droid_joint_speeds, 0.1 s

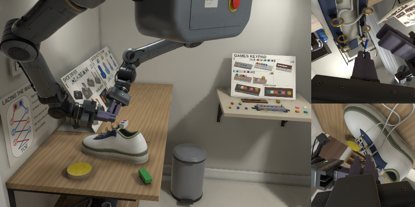R joints 49 23 -81 69 -57 11 138, 404 2 143, -27 63 -73, -32 -77 -55, 13. L joints 59 23 -120 62 -13 65 -10, 351 28 165, -52 -82 -25, 59 -55 59, 2. Torso joints 645. Base. Camera -542 642 648, 68 -64 -36, -68 -73 3

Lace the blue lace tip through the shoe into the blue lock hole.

[0.12, 0.01, -0.05, 0.21, -0.05, -0.18, -0.10, 0.87, 0.12, 0.23, 0.00, 0.37, 0.07, -0.31, -0.10, 0.99, 0.000, 0.000, 0.000, 0.00]
